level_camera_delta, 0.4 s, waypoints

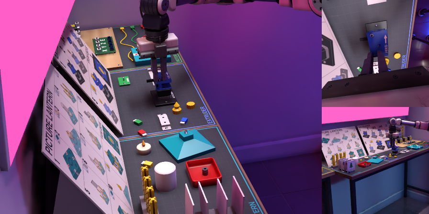R -48 676 1416, -1 100 0, 97 1 25, 13. Camera 763, -3 48 88, 100 7 0

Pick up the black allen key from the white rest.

R500496500500498499509
